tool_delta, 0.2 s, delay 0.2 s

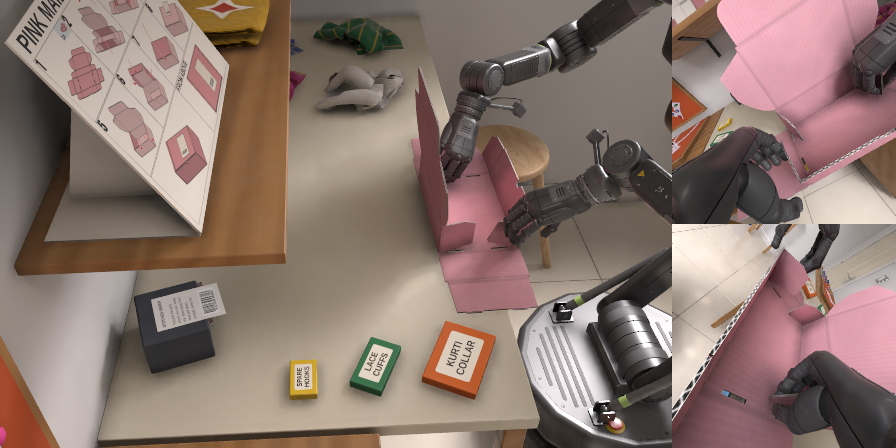R 219 932 1209, -35 94 4, -15 -2 -99, 0, tips 14 36 124, 21 49 123, 5 50 124, -12 50 122, -27 50 109. L 343 886 978, -16 98 13, 99 16 7, 50, tips 15 -14 124, 21 -79 126, 4 -80 125, -13 -79 121, -27 -81 109. Base. Camera 1750, -2 66 75, 100 2 0

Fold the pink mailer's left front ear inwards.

R507496514501501499501t503515495i500499500m500498499r500499499l500500500 L534489510481487499482t500495500i500513500m500512500r500512500l500512500 B500500500
